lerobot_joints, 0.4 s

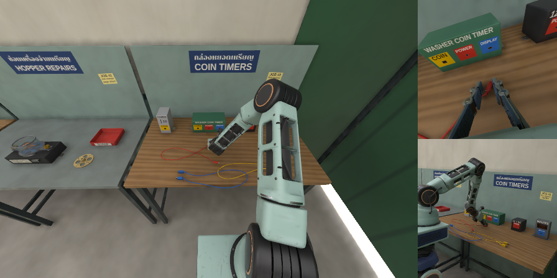R joints 13 57 29 113 -152 43 144, 663 77 29, 76 -2 -65, -4 -100 -1, 27. Torso joints 416. Base. Camera 2 133 706, 71 -1 -70, -2 -100 0
{"j1.pos": 13.4, "j2.pos": 56.6, "j3.pos": 28.9, "j4.pos": 113.3, "j5.pos": -151.6, "j6.pos": 43.4, "j7.pos": 143.6, "grip.pos": 20, "t1.pos": 416.3, "forward.pos": 0.0, "left.pos": 0.0, "turn_left.pos": 0.0}

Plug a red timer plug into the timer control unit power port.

{"j1.pos": 3.3, "j2.pos": 58.9, "j3.pos": 28.9, "j4.pos": 106.0, "j5.pos": -125.0, "j6.pos": 54.2, "j7.pos": 141.6, "grip.pos": 20, "t1.pos": 416.3, "forward.pos": 0.0, "left.pos": 0.0, "turn_left.pos": 0.0}
